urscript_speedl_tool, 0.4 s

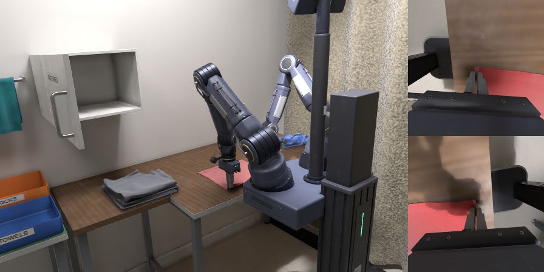R 305 637 1460, 3 100 -5, 51 -6 -86, 3. L 87 635 1330, 2 100 -4, -52 5 85, 4. Base. Camera 665, -2 28 96, 100 6 0

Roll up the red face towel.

speedl(in_tool([0.001, -0.017, -0.014, -0.40, 0.00, 0.00]), a=5) # right
rq_move(255) # right
speedl(in_tool([0.002, 0.017, -0.014, 0.41, 0.00, 0.00]), a=5) # left
rq_move(246) # left
set_base([0.000, 0.000, 0.000])
